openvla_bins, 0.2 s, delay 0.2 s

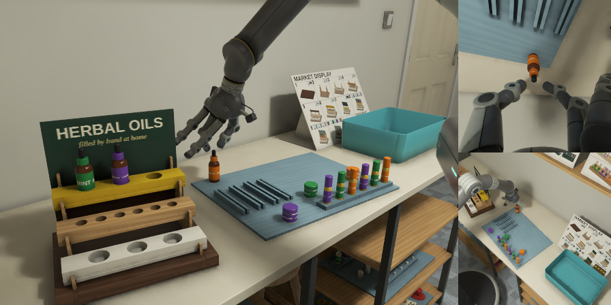R -42 -27 1085, -28 81 51, -71 19 -68, 31, tips 0 -28 176, 30 122 159, 0 26 178, -30 123 159. Base. Camera 475, 0 -94 -34

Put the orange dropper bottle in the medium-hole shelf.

128 137 132 128 128 128 51 128 128 128 128 128 128 128 128 128 128 128 128 128 128 128
